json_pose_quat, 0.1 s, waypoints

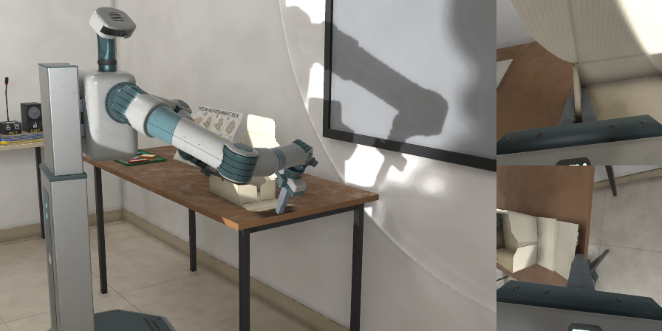R 574 -306 19, -3 47 -88, 6 -88 -47, 0. L 587 110 27, 79 6 -61, 8 -100 1, 9. Base. Camera -464 -2239 652, 42 88 -21, 90 -43 0
{"right": {"position": [0.574, -0.306, 0.019], "rotation": [0.245, -0.969, -0.032, 0.007], "gripper": 0.000}, "left": {"position": [0.587, 0.110, 0.027], "rotation": [0.013, -0.895, -0.037, -0.444], "gripper": 0.009}, "base": [0.000, 0.000, 0.000]}

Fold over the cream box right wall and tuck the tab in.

{"right": {"position": [0.577, -0.256, 0.080], "rotation": [0.244, -0.969, -0.017, -0.044]}, "left": {"position": [0.587, 0.110, 0.021], "rotation": [0.010, -0.902, -0.037, -0.430], "gripper": 0.000}}
